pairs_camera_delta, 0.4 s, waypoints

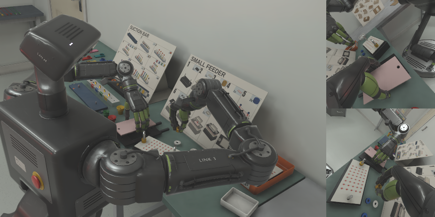R 54 68 1157, -5 86 51, -61 -43 67, 9, tips 15 33 124, 24 56 126, 7 59 125, -10 42 57, -21 41 52. L -122 63 1317, -8 88 46, -56 -43 71, 80, tips 15 -1 125, 21 -95 125, 4 -96 126, -12 -96 122, -27 -91 108. Base. Camera 1563, 5 -86 -50

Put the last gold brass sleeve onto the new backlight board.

R: position x=+0 y=+31 z=-66 rotation rx=-1.8 ry=+26.8 rz=+15.5 grip=-9 thumb thumb_x=+1 thumb_y=+10 thumb_z=-3 index index_x=-1 index_y=-6 index_z=-3 middle middle_x=-1 middle_y=-5 middle_z=-2 ring ring_x=+0 ring_y=+0 ring_z=-1 little little_x=+0 little_y=+1 little_z=-1 | L: position x=+0 y=+0 z=-2 rotation rx=+0.1 ry=+0.0 rz=+0.0 grip=-15 thumb thumb_x=+0 thumb_y=-12 thumb_z=+0 index index_x=+0 index_y=+7 index_z=+1 middle middle_x=+0 middle_y=+4 middle_z=+0 ring ring_x=+0 ring_y=+2 ring_z=+0 little little_x=+0 little_y=+0 little_z=+0 | base forward=+0 left=+0 turn_left=+0.0
